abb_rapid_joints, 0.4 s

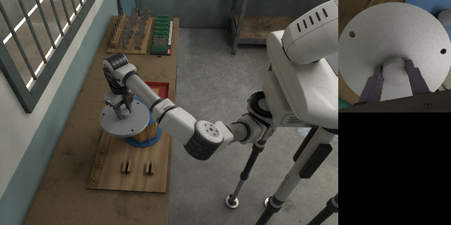R joints -46 115 79 86 65 102 -7, 759 -19 1105, 0 1 -100, -62 -78 0, 37. Torso joints 600. Camera 585 653 1829, 0 -68 -73, -100 -2 1
MoveAbsJ [-45.5,115.3,78.8,85.9,65.3,102.2,-7.1], vmax, fine, tool0;
g_MoveTo 37.4;
Set_torso [599.8];

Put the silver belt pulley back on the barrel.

MoveAbsJ [-36.1,116.8,78.5,89.9,62.8,100.4,-20.8], vmax, fine, tool0;
g_MoveTo 0.1;
Set_torso [598.7];
